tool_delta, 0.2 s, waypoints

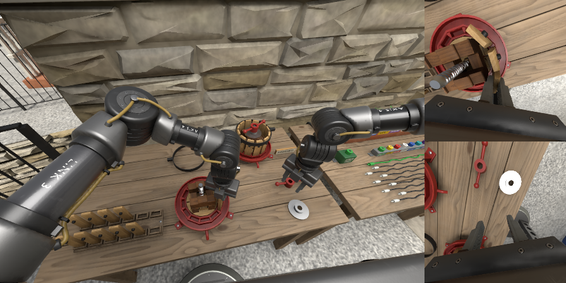R 306 565 308, -1 100 -1, 65 0 -76, 50. L 35 608 277, 0 100 0, 94 0 -34, 11. Base. Camera 776, 0 73 69, 100 0 0

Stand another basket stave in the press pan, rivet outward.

L501500501500500500489 B500500500
